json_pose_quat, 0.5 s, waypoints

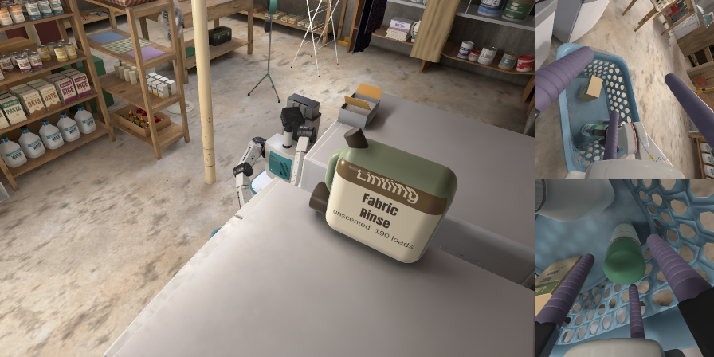R 664 150 197, 0 0 -100, -69 -72 0, 88. L 687 326 572, 91 -2 -41, 35 -51 79, 116. Camera 1839 1032 2111, -63 -42 -65, -59 81 5
{"right": {"position": [0.664, 0.150, 0.197], "rotation": [0.001, -0.928, 0.373, 0.000], "gripper": 0.088}, "left": {"position": [0.687, 0.326, 0.572], "rotation": [0.275, 0.733, 0.413, 0.466], "gripper": 0.116}}

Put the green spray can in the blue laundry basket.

{"right": {"position": [0.663, 0.146, 0.296], "rotation": [0.001, -0.928, 0.372, 0.000]}}
